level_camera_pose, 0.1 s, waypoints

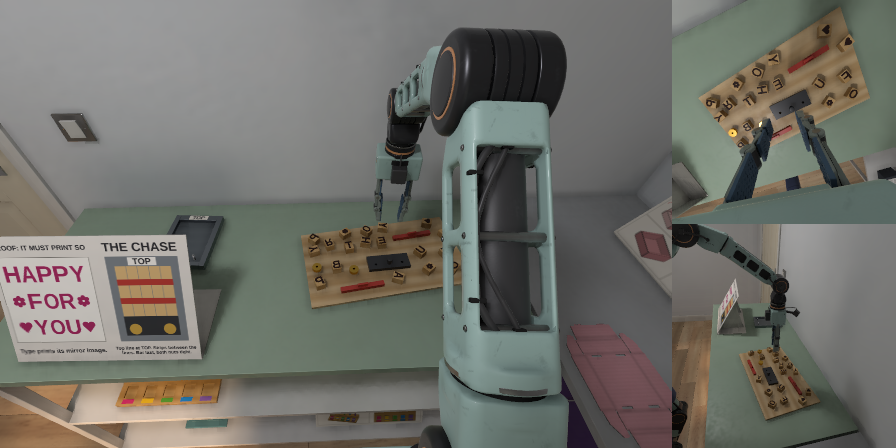R 137 571 614, 0 100 0, 100 0 -7, 42. Base. Camera 1568, 0 71 71, 100 0 0
R534643403500600500600500493042 B500500500

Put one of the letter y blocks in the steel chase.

R536659427500600502600500493042 B501500500
